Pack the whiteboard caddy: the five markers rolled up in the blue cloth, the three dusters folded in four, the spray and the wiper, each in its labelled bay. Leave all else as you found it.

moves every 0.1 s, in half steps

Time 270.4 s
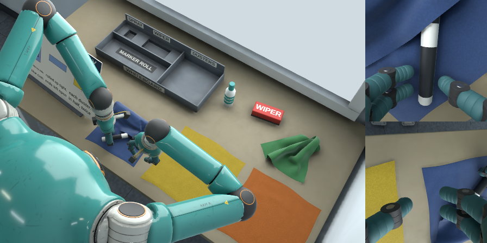C558 R478795402475595519424469557030t500476645i512523647m488523647e548758347 L446810428500600500522500403026t500522645i512479646m488479646e405704467

Lt500496500i500504500m500504500
Lt500496500i500504500m500504500
Lt500496500i500504500m500504500
Lt500496500i500504500m500504500
Lt500496500i500504500m500504500
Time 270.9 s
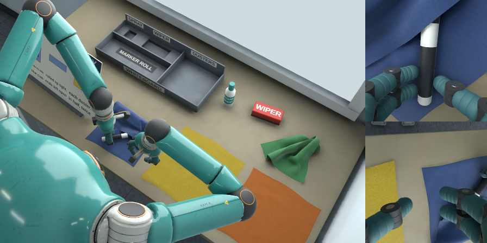C558 R478795402475595519424469557030t500476645i512523647m488523647e548758347 L446810428500600500522500403016t500517645i512484646m488484646e405704467

Lt500501500i500501500m500499500
Lt500497499i500501499m500502499
Lt500494497i500504498m500504498
hold
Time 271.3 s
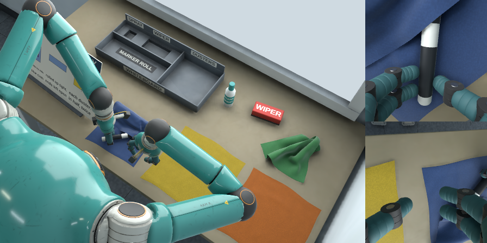C558 R478795402475595519424469557030t500476645i512523647m488523647e548758347 L446810428500600500522500403014t500516645i512485646m488484646e405704467

Lt500494498
Lm500504499
hold
hold
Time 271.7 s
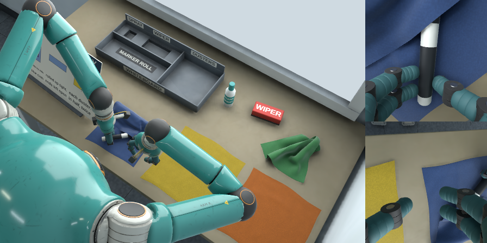C558 R478795402475595519424469557030t500476645i512523647m488523647e548758347 L446810428500600500522500403014t500515645i512485646m488484646e405704467

L500500502500504500500
L499500506500508500500
L500498510500512500500
L501498513498516500500
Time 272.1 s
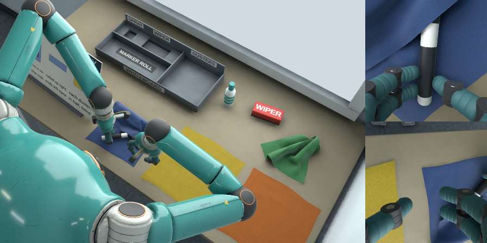C558 R478795402475595519424469557030t500476645i512523647m488523647e548758347 L446810429500600500517500401014t500515645i512485646m488484646e405703467

L501498515498518500500
L501500515500518500500
L501500513500518500500e499492498
L501500513500518500500e499492498
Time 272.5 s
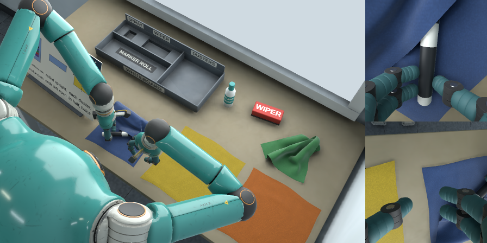C558 R478795402475595518424469557030t500476645i512523647m488523647e548758346 L446810432500600500503500400014t500515645i512485646m488484646e403702467

L501500513500520500500e498492500
L501502513500520500500
L503498513500520500500
L502498515500520498500
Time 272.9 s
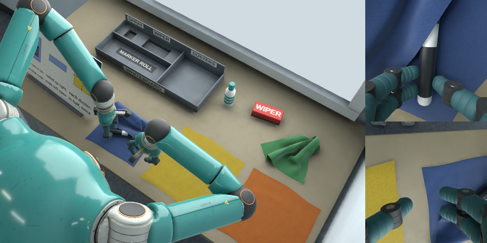C558 R478795402475595519424469557030t500476645i512523647m488523647e548758347 L447810435500600500488500401014t500515645i512485646m488484646e402701467

L501502515500520500500
L503500513500520500500
L504500509500516500500
L502500507500512500500
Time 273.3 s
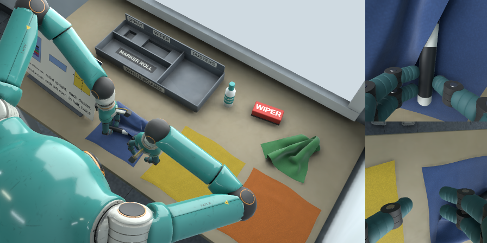C558 R478795402475595519424469557030t500476645i512523647m488523647e548758347 L447810438500600500474500404014t500515645i512485646m488484646e401701467

hold
L500500502
hold
hold
L500498500505502497500
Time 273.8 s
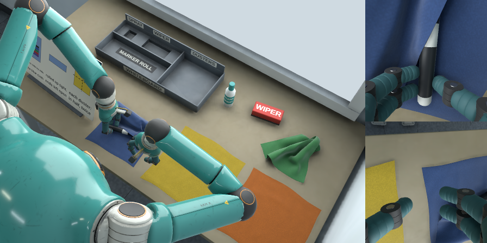C558 R478795402475595519424469557030t500476645i512523647m488523647e548758347 L447810439500600500471500404014t500515645i512485646m488484646e401701467

L500498500510502494500t500498499i500501500m500501500
L500498500513502489500t500505500i500495500m500496500
L498496501518502486500t500509500i500492500m500492500
L498496501520504486500t500509500i500492500m500492500
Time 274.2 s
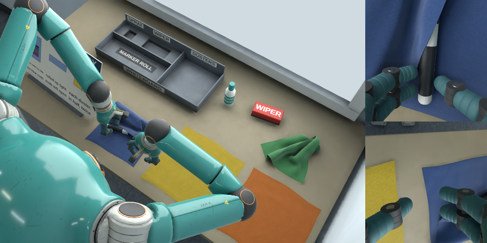C558 R478795402475595519424469557030t500476645i512523647m488523647e548758347 L447810439507599510470512405021t500520645i512481646m488481646e401701467

L498496500520504486500e508502500
L499496498520504486500m500498500
L500496498520504486500
L499498498519504488500
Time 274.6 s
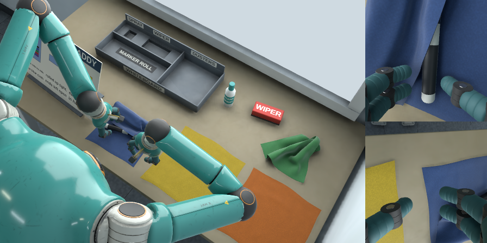C558 R478795402475595519424469557030t500476645i512523647m488523647e548758347 L447809439518595525469529409032t500525645i512476646m488476646e402703468

L499498498519504488500
L500498498517504490500
L502500490513504491500e552490480
L500500492513504491500e622426431
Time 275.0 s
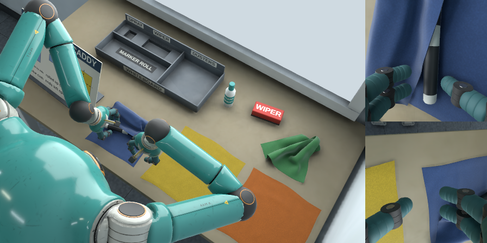C558 R478795402475595518424469557030t500476645i512523647m488523647e548758347 L447808438526590535469542415032t500525645i512476646m488476646e408705466

L500498502514502493500e661398383
L498498510e614434398
L496498507e540474456
hold
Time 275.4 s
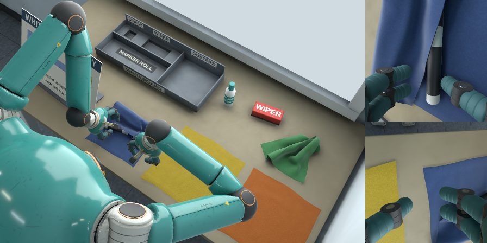C558 R478795402475595519424469557030t500476645i512523647m488523647e548758346 L447808439530586540470549418032t500525645i512476646m488476646e431690449

hold
hold
hold
hold
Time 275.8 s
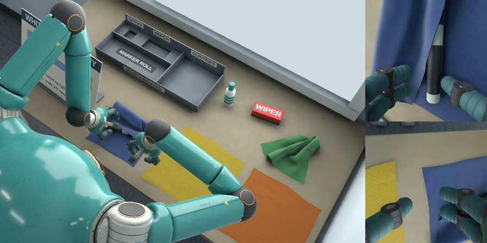C558 R478795402475595519424469557030t500476645i512523647m488523647e548758346 L447808439530587540470548418032t500525645i512476646m488476646e431690449

L500500502e495502505
L501500504e487508511
L502502507e481512518
L501502511e479512518
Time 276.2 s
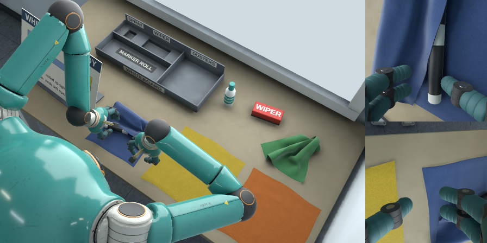C558 R478795402475595519424469557030t500476645i512523647m488523647e548758346 L448808440530587540470548418032t500525645i512476646m488476646e429692451

L503502513e482506514
L503502511e482508514
L504502509e482510514
L504504509e485512513
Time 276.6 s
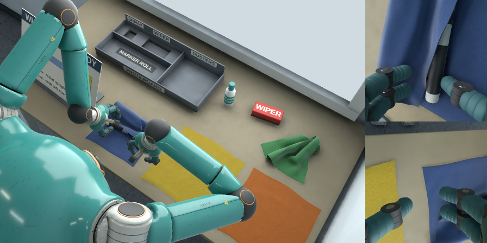C558 R478795402475595519424469557030t500476645i512523647m488523647e548757346 L448808442529587540470549418032t500525645i512476646m488476646e425693454

L506504510502504500500e486506513
L508502510503506503500t500502501e489504510
L506504510503508503500e489508510
L506504510503508503500e492504508
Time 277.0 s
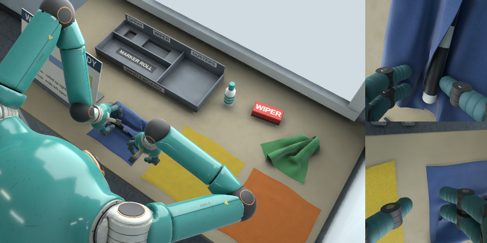C558 R478795402475595519424469557030t500476645i512523647m488523647e548758346 L450808444530586541466549420031t500524644i512476646m488476646e422694457

L506504510503510505500t500502502e490506508
L506506510503510505500t500503502e492508506
L504506507503508505500t500504502e494506507
L504504507503506503500t500506502
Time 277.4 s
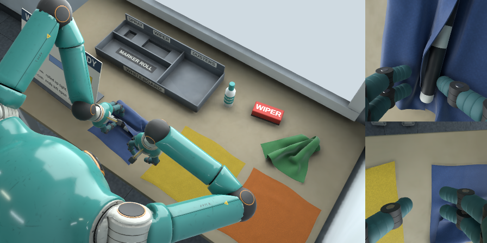C558 R478796402475595518424469557030t500476645i512523647m488523647e548758346 L451809446529587540459549424028t500521645i512476646m488476646e420694458

Lt500507502
Lt500507502
Lt500508502
hold
Lt500509502
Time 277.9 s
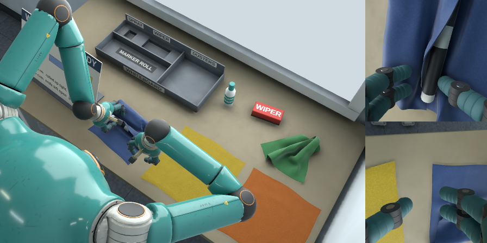C558 R478795402475595519424469557030t500476645i512523647m488523647e547758346 L451809446530587541458550424029t500522645i512476646m488476646e420694458

Lt500509502e497512505
L498502500t500510502
L496496499e488506507
L497492497t500510502e481504512
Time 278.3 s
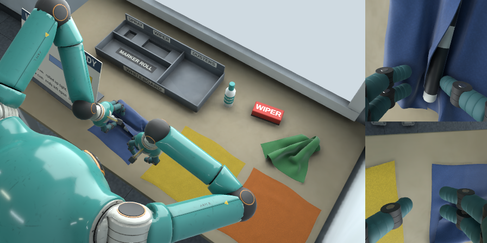C558 R478795402475595519424469557030t500476645i512523647m488523647e548758346 L451808446530586541458550425033t500526646i512476646m488476646e418695459

L497492495e483504510
Lt500502500
Lt500493498i500502499m500503499
Lt500494499i500500501m500500501
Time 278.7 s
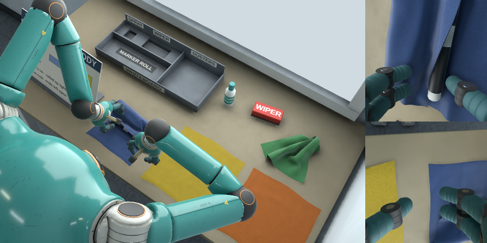C558 R478795402475595519424469557030t500476645i512523647m488523647e548758346 L450807446529586541458550425036t500530646i512476646m488477646e416695460

Lt500496499i500501500m500502500
L500498500t500498500m500500501
L498492500495498503500t500497499i500502499m500502499e487484501
R500500502499500498500 L498482500488496507500t500498500i500501500m500499500e468470503
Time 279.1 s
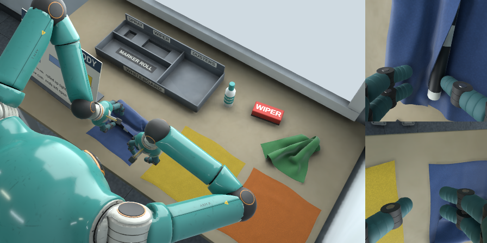C558 R478796402475595519424469557030t500476645i512523647m488523647e548758346 L450806446529587540458549424030t500525645i512477646m488478647e415694460

R498500501 L498472500481496512500m500499500e455460499
R496500501497498495500 L498468500476494515500e451454496
L499472496476492515500e457464498
R496500501497500497500 L499476494476488513500e465480500
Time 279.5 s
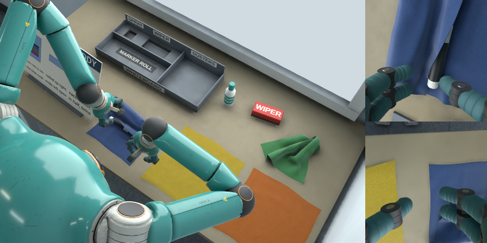C558 R477795402478596517423472557030t500476645i512523647m488523647e547757349 L449800445518595526458531415029t500524645i512477646m488477647e405686460

R495500503497500497500 L498482493482482508500e472494503
R495500503497500495500 L496486493488474505500e477504509
R496502501 L490490491490470506500e478516513
R495500503499500498500 L490490491490468506500e475522517
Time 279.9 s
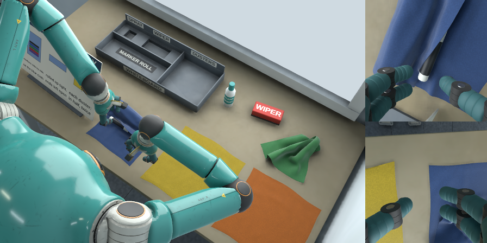C558 R476796403480597515422475558030t500476645i512523647m488523647e545757352 L448797443510598517472519406029t500524645i512477646m488477647e399686462

R493500502497500495500 L490490491492470506500e480518514
R493500502497500495500 L488492491492470506500
R495500503499500498500 L488492491491470504500
R493500502499500498500 L488494491491470504500
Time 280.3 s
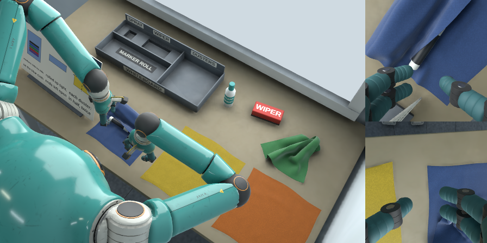C558 R475796403482598513422478558030t500476645i512523647m488523647e544757355 L445795441503599512495512401029t500524645i512477646m488477647e396688463

R493500502497500495500 L490496489491470504500
R493500504497500495500 L490496491490470506500
R493500504497500497500 L490498491492470506500
R493502502497500497500 L492498492495470505500
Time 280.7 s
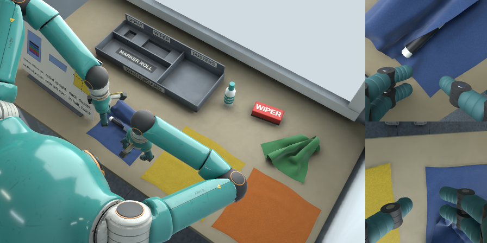C558 R473796404485598511421482559030t500476645i512523647m488523647e542756359 L443794438497600505517506402029t500524645i512477646m488477647e394689464

R493502502 L492500492498470501500
R493500504499500496500 L491500494500468498500e496498499
R491500504497500495500 L491502494500468498500e499494498
R491502504497500497500 L492502492500468500500
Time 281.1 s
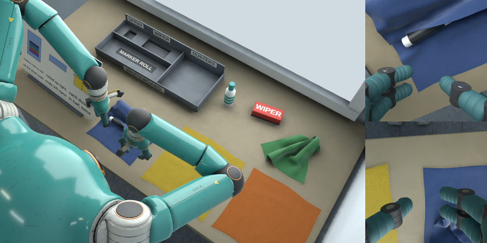C558 R472796405488599509421485559030t500476645i512523647m488523647e540755363 L441794437496600503540505409029t500524645i512477646m488477647e394688464

R491504504497500497500 L492504492502468500500
R491502504499500496500 L494502492502468499500
R490502506499500496500 L494504492500470498500
R488502505497500497500 L493506494500470498500
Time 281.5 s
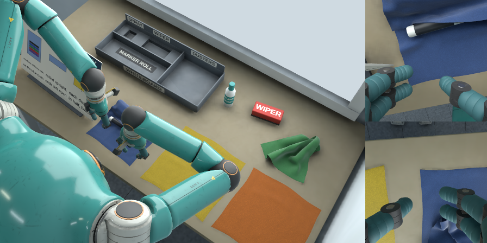C558 R470796406491599508420488559030t500476645i512523647m488523647e537755366 L440795435496600503561505421029t500524645i512477646m488477647e393689464

R488504505497500497500 L493506494502468500500
R488504505497500497500 L493506494502468500500e507498498
R491502504499500498500e492494517 L495506495502474499500
R495500503e497484512 L497504497500484498500
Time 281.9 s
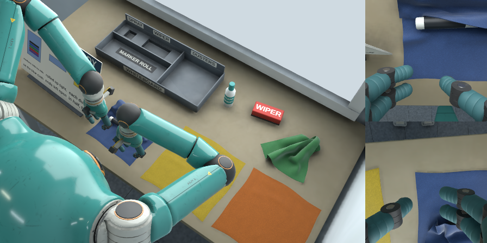C558 R467797407493600505420491560030t500476645i512523647m488523647e535755370 L438796434496600503578505437029t500524645i512477646m488477647e394689464

R498500501500500498500 L499502498500492500500
hold
L500500500
hold
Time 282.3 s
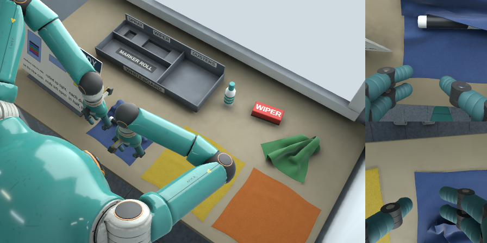C558 R467797407494600505420492560030t500476645i512523647m488523647e535754371 L438796434496600503580505440029t500524645i512477646m488477647e394689464

R498502501 L498502500
R494508501498500500500 L494510501
R489518501497500497500 L490518500499500498500
R485528502497500495500 L484526500497500497500
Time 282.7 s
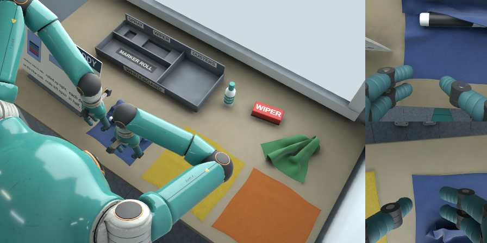C558 R466800407495600504420494560030t500476645i512523647m488523647e533755372 L436799434497600503580504440029t500524645i512477646m488477647e394691465

R483532502496500493500 L480534499497500497500e479534518
R485530501494500492500 L484534498497500495500e477544519
R489528501496500493500 L488528499497500495500e480536514
R494524501 L494524501
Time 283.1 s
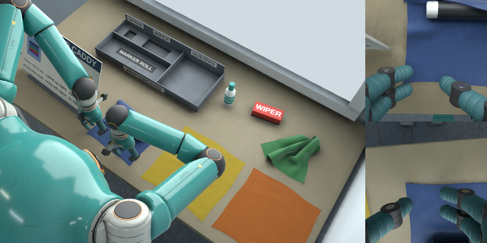C558 R463807408500600500420500560030t500476645i512523647m488523647e528756375 L433806433499600500580501440029t500524645i512477646m488477647e390698468

R499522498 L496522499
R500516500500500500500 L500516498
R500516500 L500516500
R500512500 L498514500
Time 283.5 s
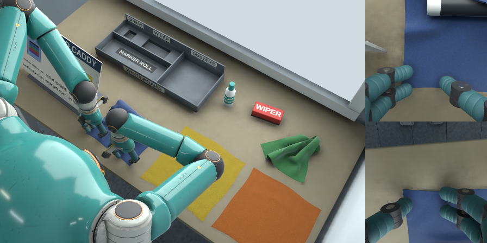C558 R463810407500600500420500560030t500476645i512523647m488523647e527759374 L433810433499600500580501440029t500524645i512477646m488477647e391702469

R500508500 L498510500
R500506500 L500506500
L500504500
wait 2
L500502500t500501500i500499500
R500504498i500501500 L500504500
hold
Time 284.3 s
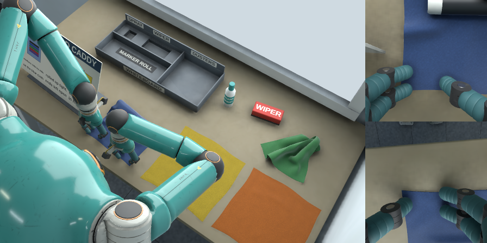C558 R463811408500600500420500560030t500476645i512523646m488523646e527759374 L433811433499600500580501440030t500524645i512477646m488477646e391703469

Li500499501
Lt500501501
hold
Rt500504500i500497500m500497500 Lt500497501i500503501m500504501
R500504502i500496500m500496500 L502504499t500495500i500505500m500505500
R498504501t500505500m500496500 L503504497t500495500i500505500m500505500
R498502501t500504500i500496500m500496500 L503504497t500494500i500506500m500506500
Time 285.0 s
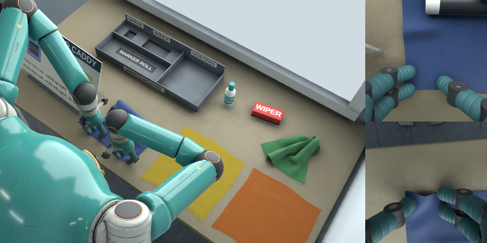C558 R462811408500600500420500560023t500480645i512520646m488520646e527759374 L433811433500600500580501440022t500520646i512481647m488481647e392703469

R498502501t500504500m500496500 L505504497t500495500i500505500m500505500
R497502503t500504500i500496500m500496500 Lt500494500i500505500m500505500
R497502503t500504500m500496500 L502504499t500494500i500505500m500505500
R497502503t500504500i500497500m500496500 L503504497t500494500i500505500m500505500
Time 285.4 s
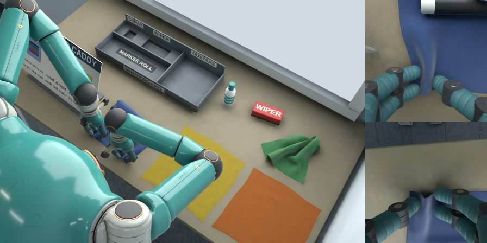C558 R461811408500600500420500560015t500485645i512516646m488516646e526759375 L434811432500600500580500440011t500515646i512487646m488487646e393703469

R497502503t500504500i500497500m500496500 L503504497t500494499i500505500m500505500
R495502503t500504500i500497500m500496500 L502504499t500494499i500505500m500505500
Rt500504500i500497500m500496500 L502504499t500494499i500505500m500505500
R498502501t500504500i500497501m500496500 Li500504500m500505500
